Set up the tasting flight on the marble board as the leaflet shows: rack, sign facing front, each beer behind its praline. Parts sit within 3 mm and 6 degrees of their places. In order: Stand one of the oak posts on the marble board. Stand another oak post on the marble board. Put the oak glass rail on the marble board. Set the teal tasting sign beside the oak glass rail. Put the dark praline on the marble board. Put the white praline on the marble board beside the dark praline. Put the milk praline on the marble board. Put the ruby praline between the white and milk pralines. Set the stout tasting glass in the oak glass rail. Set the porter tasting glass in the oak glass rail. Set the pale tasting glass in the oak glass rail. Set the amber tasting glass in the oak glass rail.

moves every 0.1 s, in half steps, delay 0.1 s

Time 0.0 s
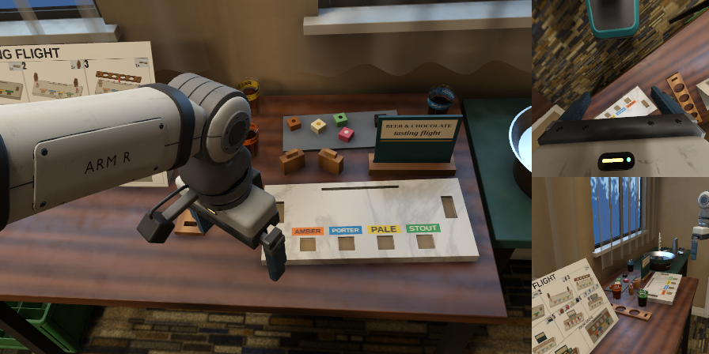C550 R481635331500600500421500562110e434535262

hold
B503500502
B511500507
B522500516
B531501526
B538501533
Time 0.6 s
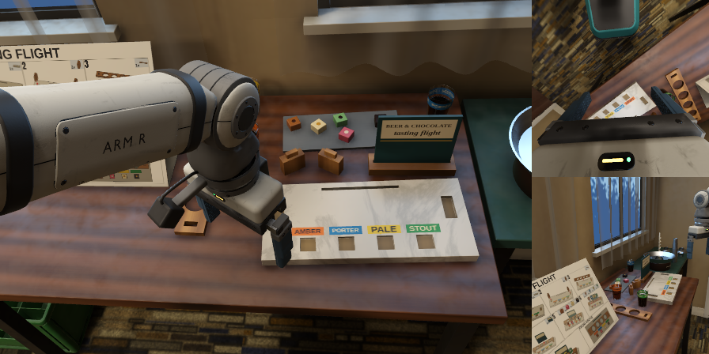C550 R484635340500600500420500560110e439535269

B543502538
R499500502 B546502542
B545502541
B540503540
B533504535
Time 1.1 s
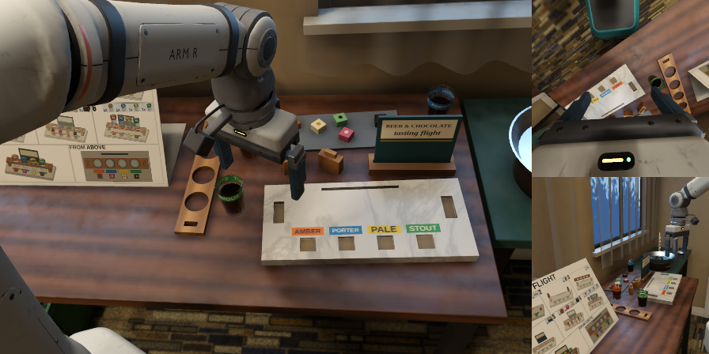C550 R487635365500600500414500551110e450535290

B524504523
B513505511
R500498496
hold
hold
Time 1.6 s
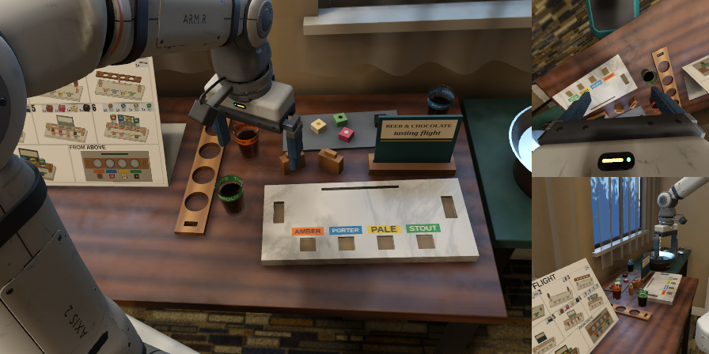C550 R486635372500600500412500547110e453535296

hold
hold
hold
R511516516500484500460 B500500500
R523534535500466500460
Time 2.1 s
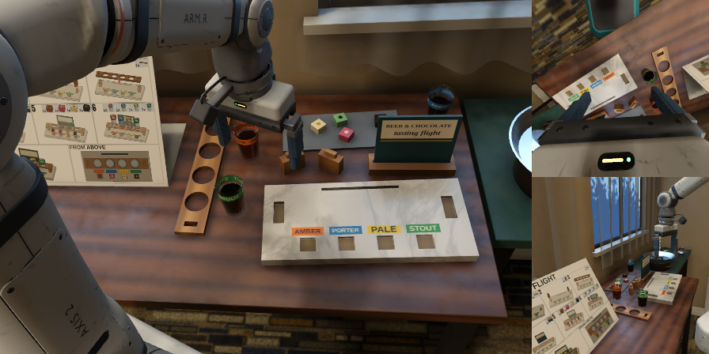C550 R488636374500600500409500542110e454535298

R537552555500452500460
R544560562500440500460
R547566568500434500460
R550572572501432498460
R548572571503430499464
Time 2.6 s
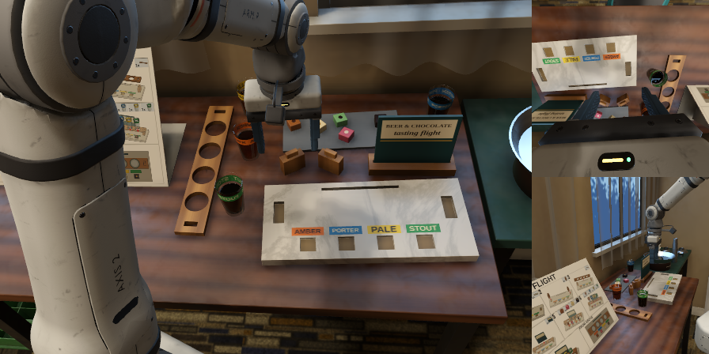C550 R499653391500600499401500488067e466541322

R549570569502430501500
R551570570501432498500
R548570571501434498500
R546568567503436499500
R543562561503442499500
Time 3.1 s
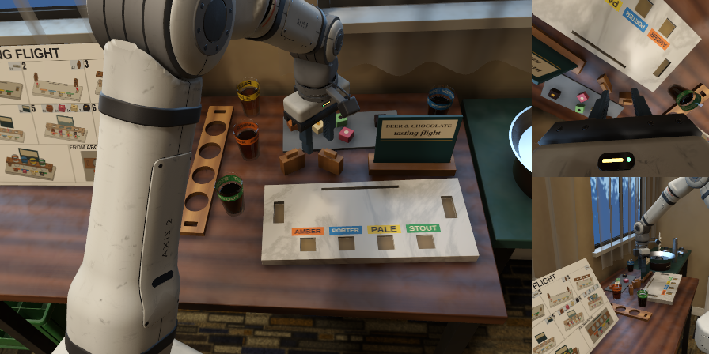C550 R512672410499600500428499431040e479557344

R530550544501458498500
R516538524501476498500
R507520511501488498500
hold
hold
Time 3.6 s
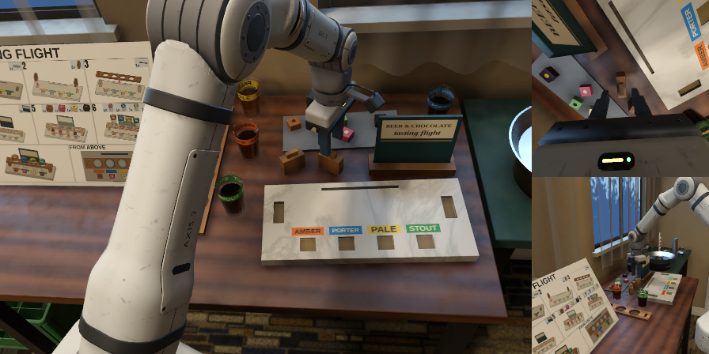C550 R517681416500600500445500417040e483564351

hold
hold
R497518498502504501500
R495536497501506503500
R498546496
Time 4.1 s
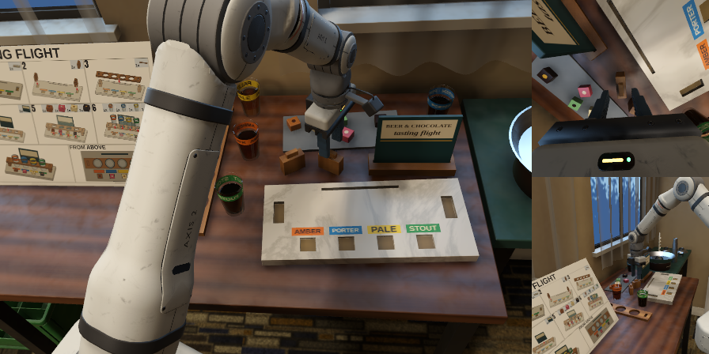C550 R516685416499600500443500418040e484566353

R500546500
R498544499
R500536500501500498468
R500518500
hold
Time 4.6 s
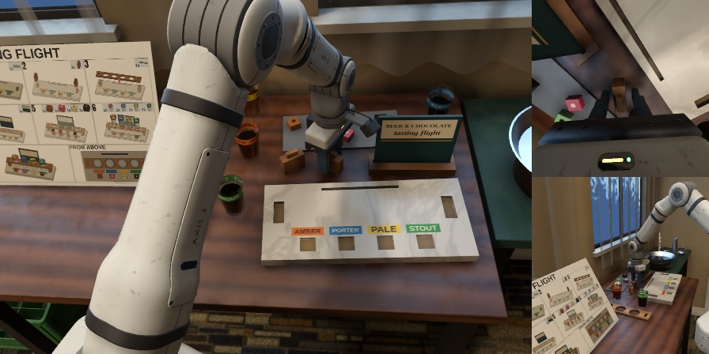C550 R516695416500600500443500418035e485571357

hold
hold
hold
hold
hold
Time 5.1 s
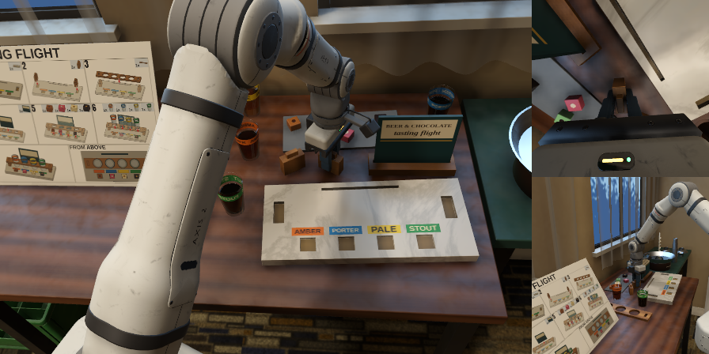C550 R516695416500600500443500418019e485571356

R502476497
R504450493500504500500
R514428480500514500500
R527422467499524502500
R549436455499534502500
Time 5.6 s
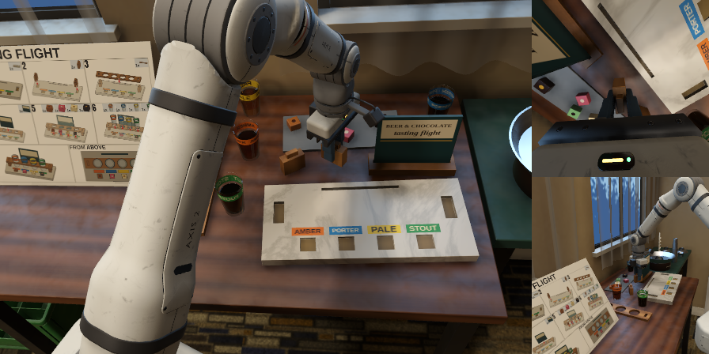C550 R520681412500600500435500424019e484563349

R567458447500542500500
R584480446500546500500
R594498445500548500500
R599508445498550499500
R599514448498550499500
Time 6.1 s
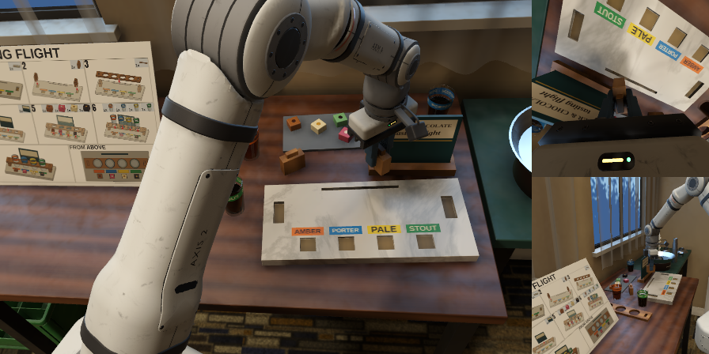C550 R542676397499600501409500459019e494561340

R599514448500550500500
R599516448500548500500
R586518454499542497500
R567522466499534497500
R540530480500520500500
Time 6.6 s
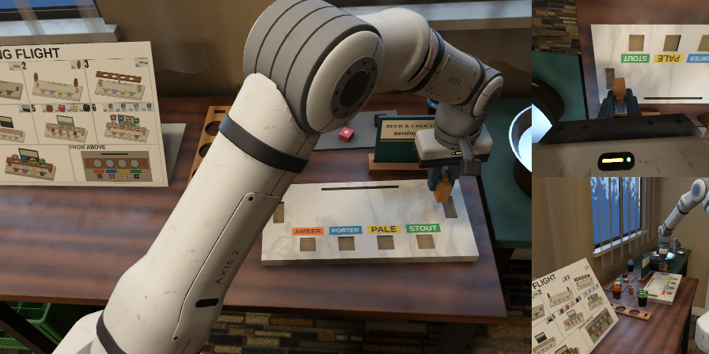C550 R567681384500600501400500500019e508568336

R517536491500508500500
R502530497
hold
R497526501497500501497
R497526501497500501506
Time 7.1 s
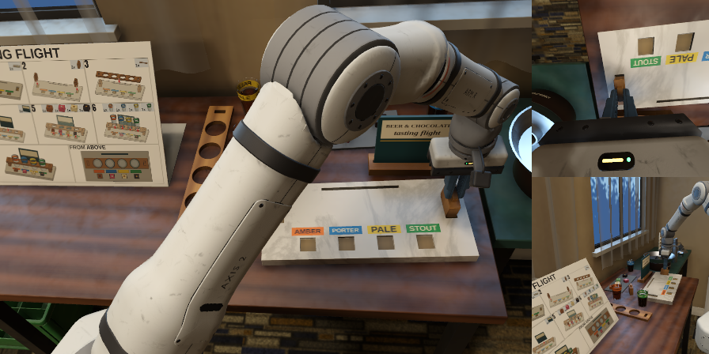C550 R569683383500600502400500504010e510570335

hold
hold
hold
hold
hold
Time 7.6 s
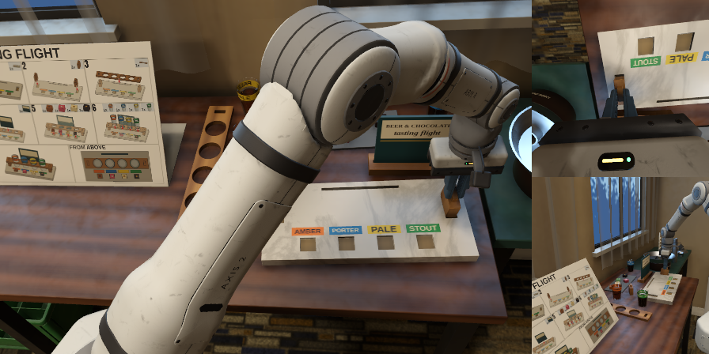C550 R569683383500600502400500504010e510570335

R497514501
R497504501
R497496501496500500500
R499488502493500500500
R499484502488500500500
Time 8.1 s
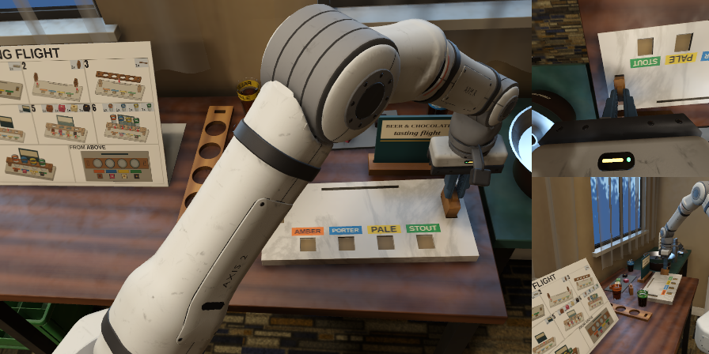C550 R569682383500600498400500504009e509570336

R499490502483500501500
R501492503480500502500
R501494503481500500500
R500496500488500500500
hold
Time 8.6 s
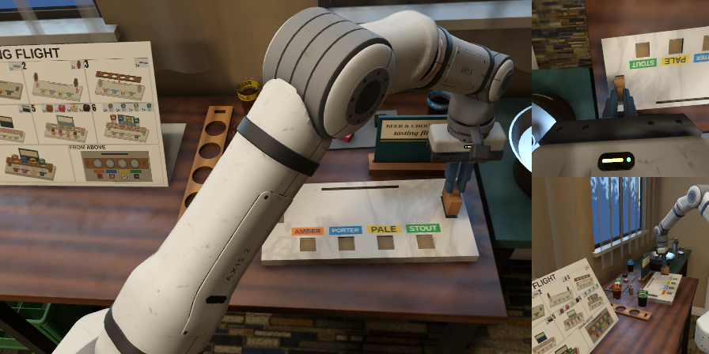C550 R569680383499599483400500504009e509573340

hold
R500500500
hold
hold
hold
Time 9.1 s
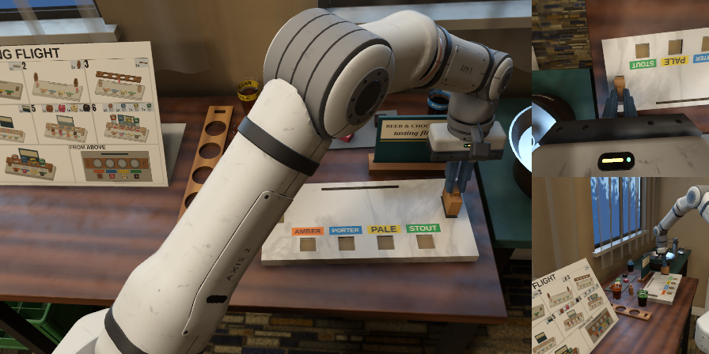C550 R569680383499599483400500504009e510573340

R500504500500498500500
R500510500
R500512500500498500500
R500510500
R500508500
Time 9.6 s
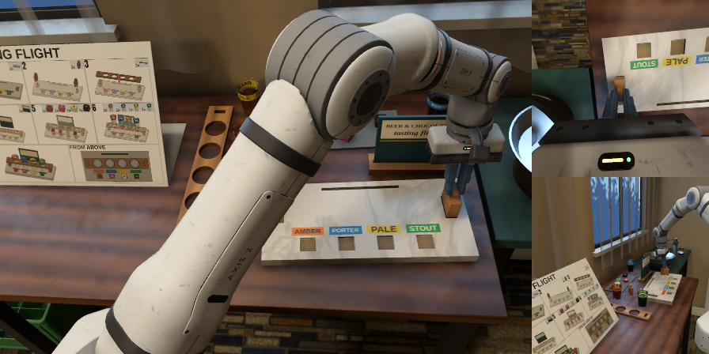C550 R569682383499599483400500503009e510574341

R500508500
R500510500
R500510500
hold
hold
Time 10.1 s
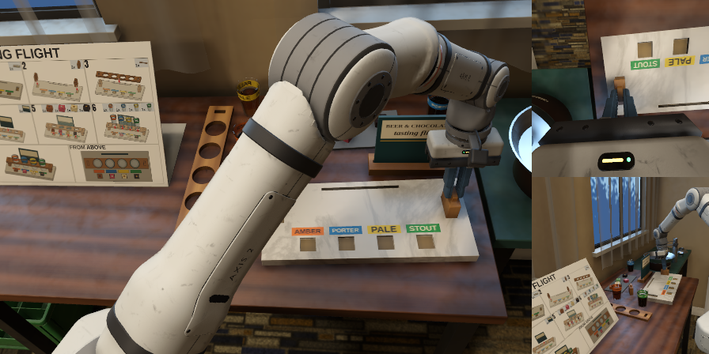C550 R569684383499599483400500503009e511575342

R500500500
hold
hold
hold
R500500500500500500514
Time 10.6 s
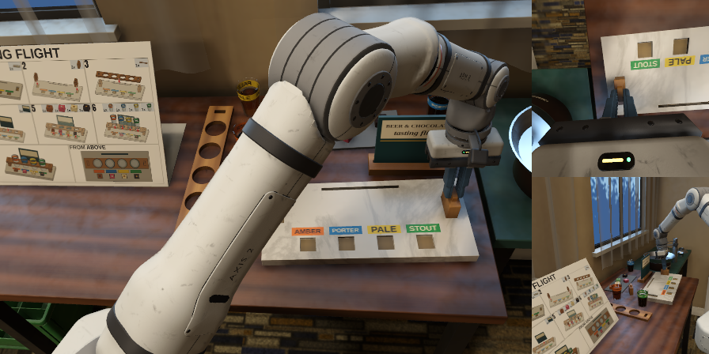C550 R569684383499599483400500503009e511575341

hold
hold
hold
hold
hold
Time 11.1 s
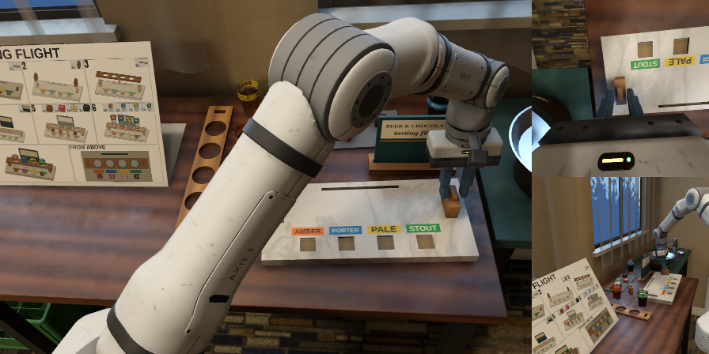C550 R569684383499599483400500503023e511575342

hold
hold
R497476501500500500517
R492456502503504499500
R468458514505514499500
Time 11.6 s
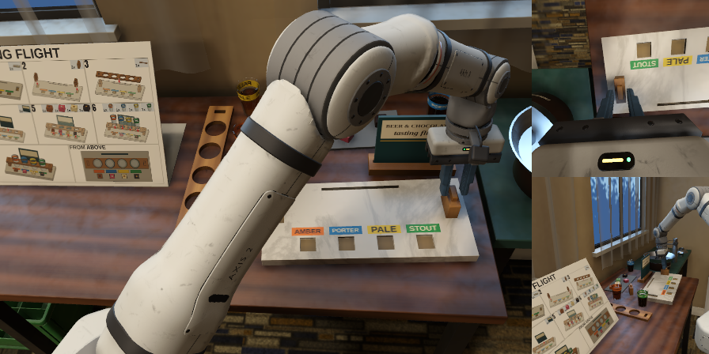C550 R568679384499599484400500504031e509573340

R441472528505526499500
R412486541504538500500
R395494546507546500500
R390500550507548500500
R389500552505548499500
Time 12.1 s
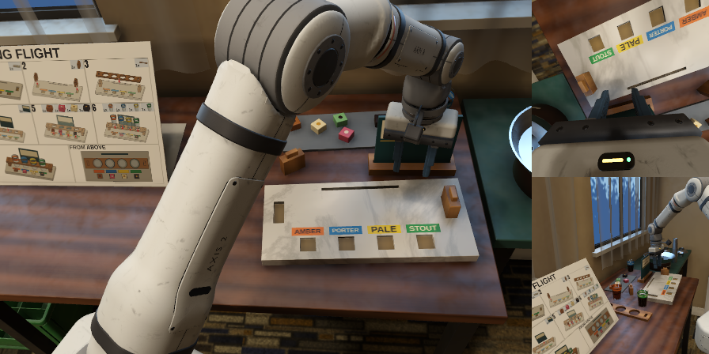C550 R545676395496599491408500539040e497564342

R389502552504548498500
R390504550505548499500
R390508550505548499500
R391510553505548496500
R392512551505548496500
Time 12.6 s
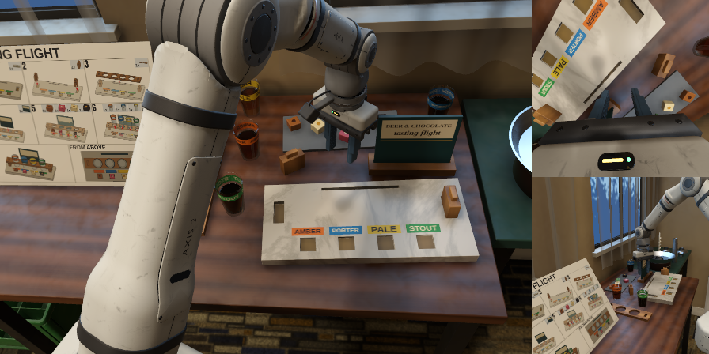C550 R515677409497600496435501576040e482560347

R399512547505544496500
R425514534505534496500
R453518523505522496500
R479514511
R493504503500504500500
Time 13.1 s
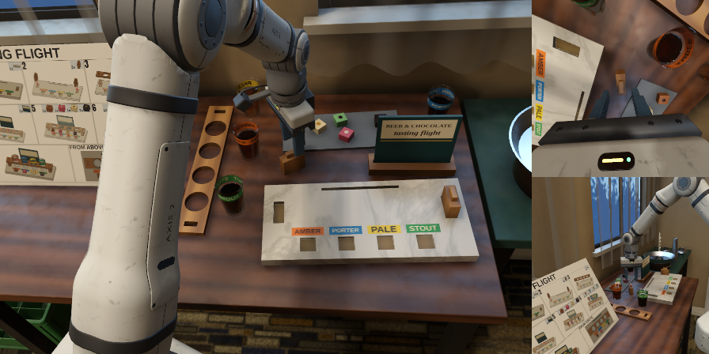C550 R497681418501600500457500590040e473561352

hold
hold
hold
R501518498500498500500
R501538498500496500500
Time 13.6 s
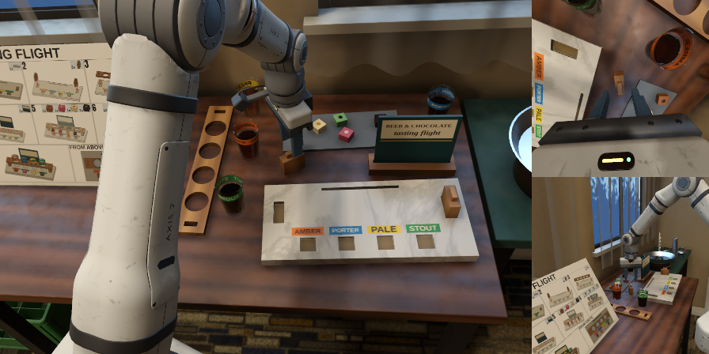C550 R497683418500600500458500591040e473561352

R500548500
R500546500
R500540500
R500534500
R500520500
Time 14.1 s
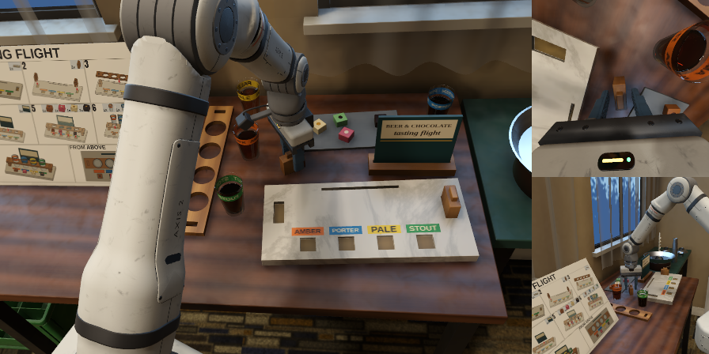C550 R497695418500600500457500590040e475567358

hold
hold
R500498500500500500467
R500498500
hold
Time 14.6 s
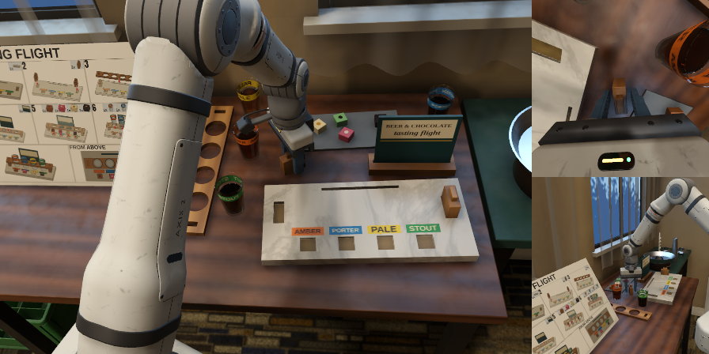C550 R497695418500600500457500590028e475568358

R500498500
hold
hold
hold
hold
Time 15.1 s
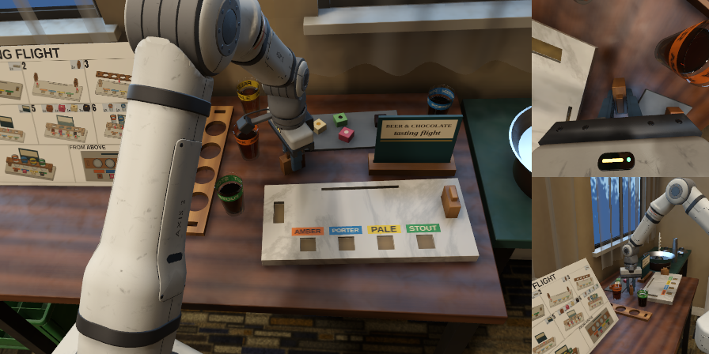C550 R497695418500600500457500590019e475568358

R499474497500496500500
R497450493500488500500
R492436479500468500500
R486440461500448500500
R482456440500434500500
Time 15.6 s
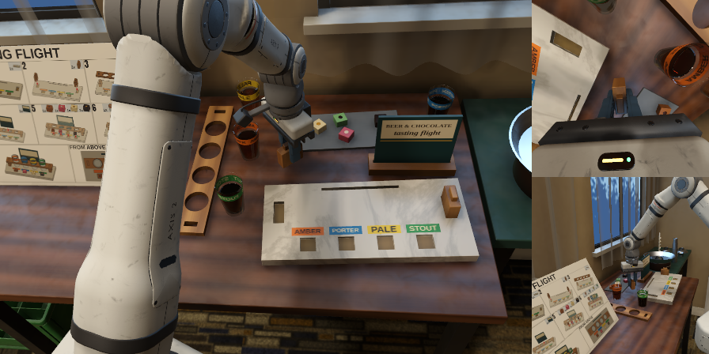C550 R496683413501600501437500577019e472559350

R481478423500428500500
R481494416500426500500
R482502414498426499500
R483508420498432499500
R485512432497444501500
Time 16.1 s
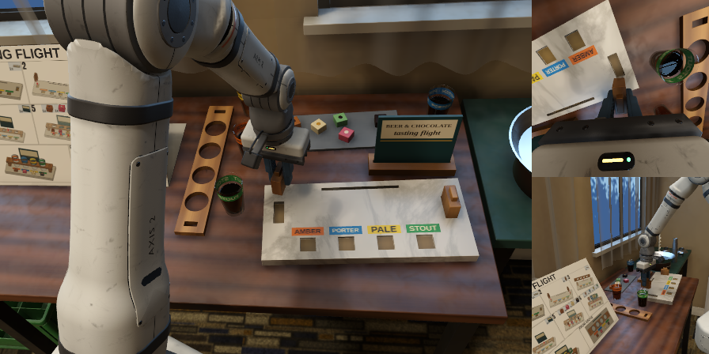C550 R490681391500600501402500520019e469549337

R492524460499464502500
R496534484500484500500
R500524496
hold
R500498500
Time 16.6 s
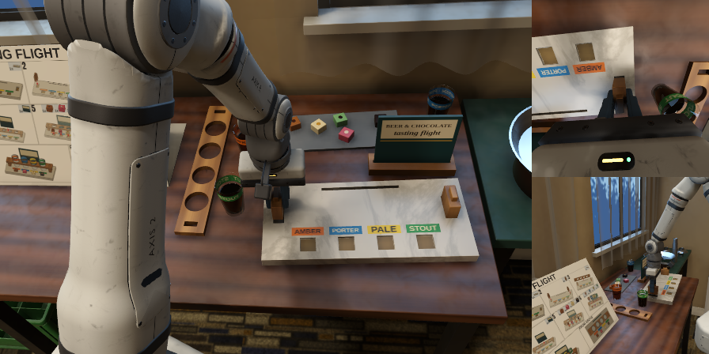C550 R489687386500600501400500504019e470550338

hold
hold
hold
hold
R500508500
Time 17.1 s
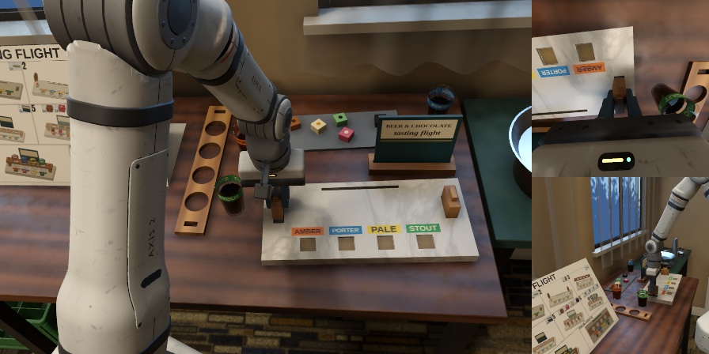C550 R489687386500600501400500504019e470550338

R499514502500498500500
R499514502
R500510500
R500508500
R500508500
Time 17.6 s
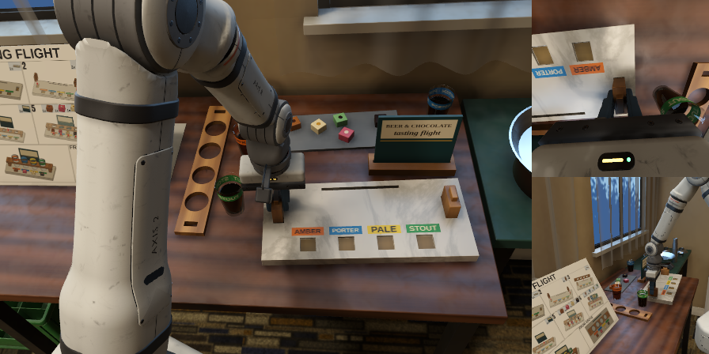C550 R489690386500600501400500503019e471552340

R500508500
R500508500
R500506500
hold
hold
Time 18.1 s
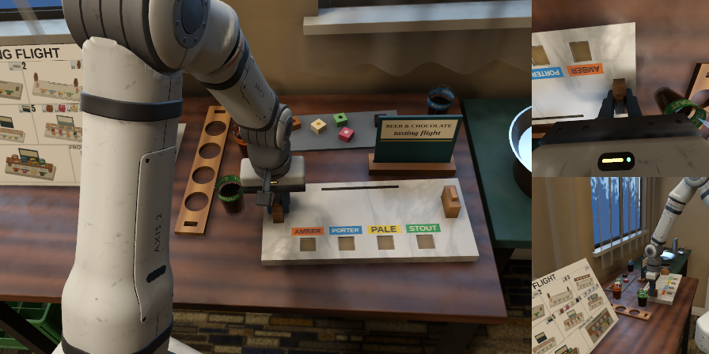C550 R489692386500600501400500503019e471553341

R500500500500500500515
hold
hold
hold
hold
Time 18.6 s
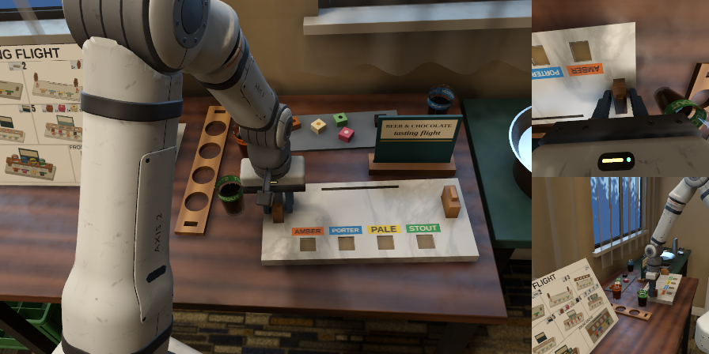C550 R489692386500600501400500503034e471553342

hold
hold
hold
R501474498
R500450500
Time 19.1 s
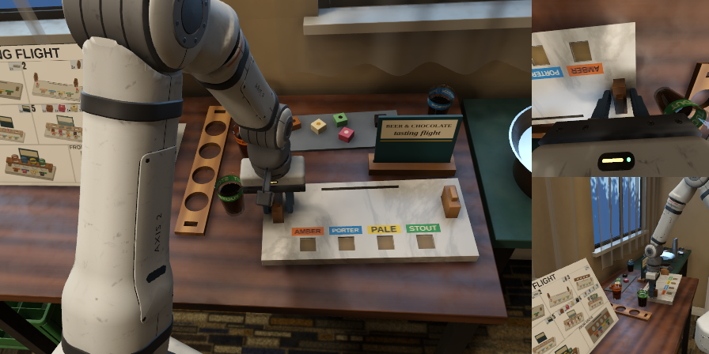C550 R489690386500600500400500503034e471551340

R496436502
R488434512
R470436534500504500500
R451446557500506500540
R433470576499506502540
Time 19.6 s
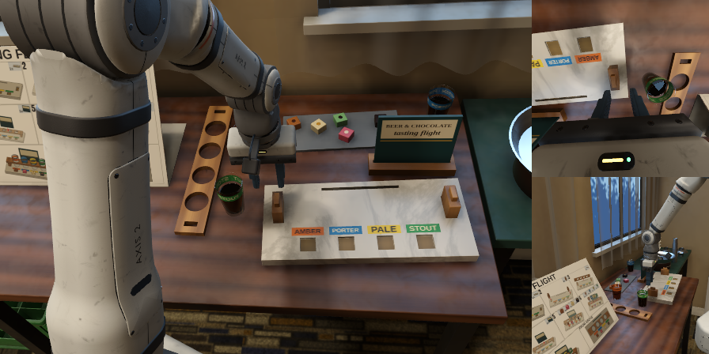C550 R483673393500600501400500505034e464546332

R421496581499508502540
R414528572500508500540
R413554559500506500540
R414568549502504501533
R422572540502504501500
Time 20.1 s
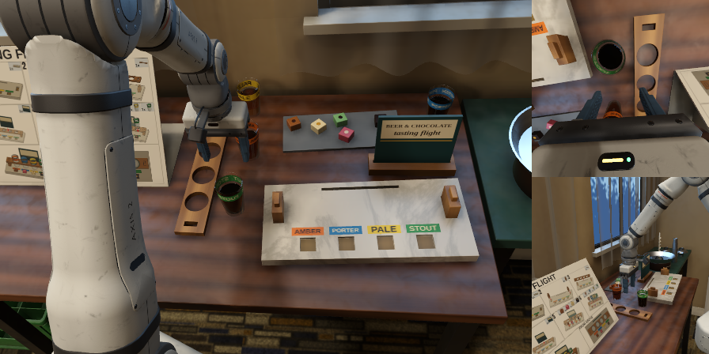C550 R460681412500600500401500511077e455554348

R442562526
R465548516
R484526507
hold
hold
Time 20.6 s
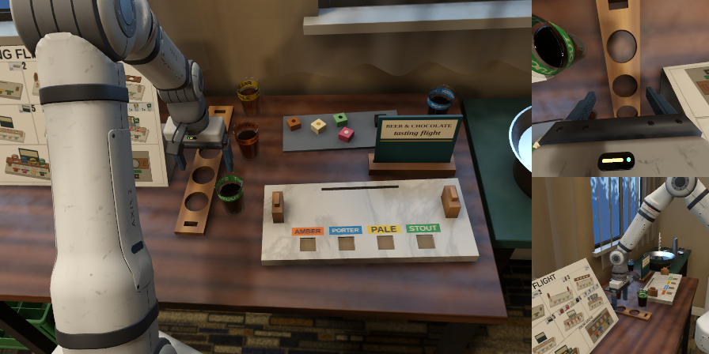C550 R451692416500600500401500512092e450561356

hold
hold
R500514500
R500526500
R499530502
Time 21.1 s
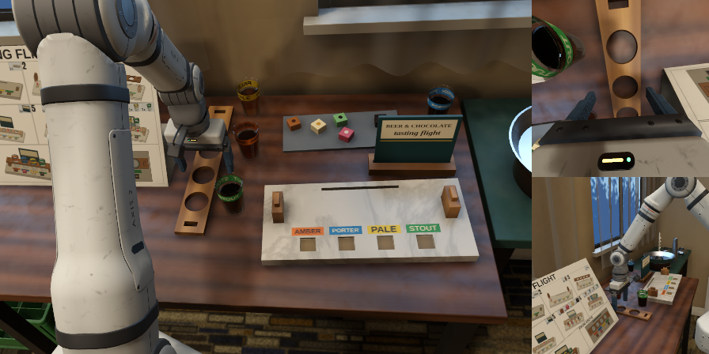C550 R451695416500600501401500512092e450562357

R498524499500500500460
R498512499500500500460
R500502500500500500460
R500498500500500500460
R500500500500500500465
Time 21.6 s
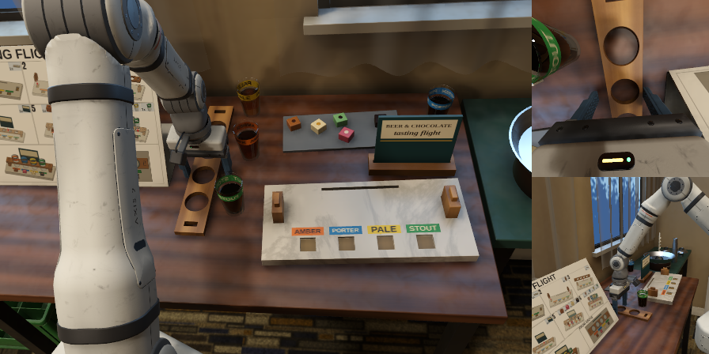C550 R451698416500600500401500512072e450564359

hold
R501500498
hold
hold
hold
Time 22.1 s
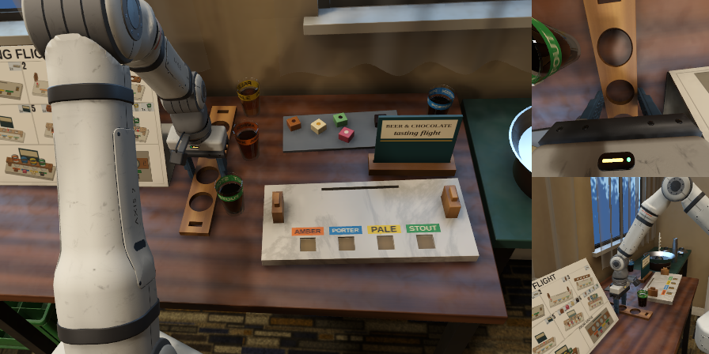C550 R451698416500600500401500512059e450564359

R498478499
R496454495
R492434486
R489424475500498500500
R492416463500504500500
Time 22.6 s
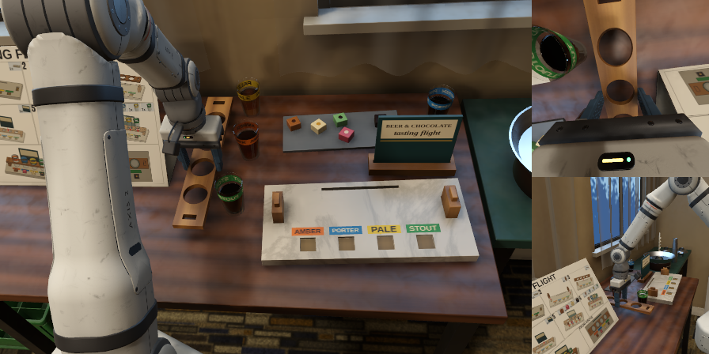C550 R450685413500600501401500512059e450556350

R502412454500514500500
R529416452500530500500
R560426455499548502500
R585438460499562502500
R599446464498570499500
